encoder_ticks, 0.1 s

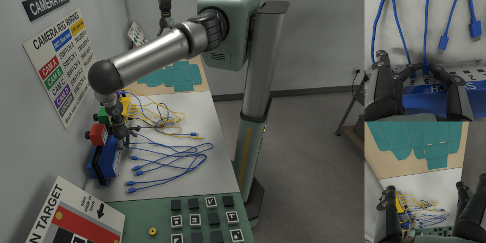R joints 124 45 -124 107 -75 20 -57, 515 -277 337, 0 1 -100, -91 -42 0, 126, tips 0 -76 145, 23 102 129, 0 74 147, -23 102 129. L joints 79 65 -116 102 -55 -12 53, 414 390 44, -1 -1 -100, -31 95 -1, 10, tips 0 15 144, 23 -84 143, 0 -12 146, -23 -79 145. Torso joints 813. Base. Camera -209 936 791, 38 -69 -62, -90 -44 -5
3462,2559,634,3263,1199,2279,1396,126,0,-76,145,23,102,129,0,74,147,-23,102,129,2941,2786,723,3212,1427,1916,2647,10,0,15,144,23,-84,143,0,-12,146,-23,-79,145,813,0,0,2048

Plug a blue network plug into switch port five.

3461,2557,634,3260,1199,2280,1395,126,0,-76,145,23,103,129,0,74,147,-23,103,129,2942,2777,727,3195,1427,1923,2643,0,0,-9,131,23,-89,139,0,23,123,-23,-78,145,813,0,0,2048
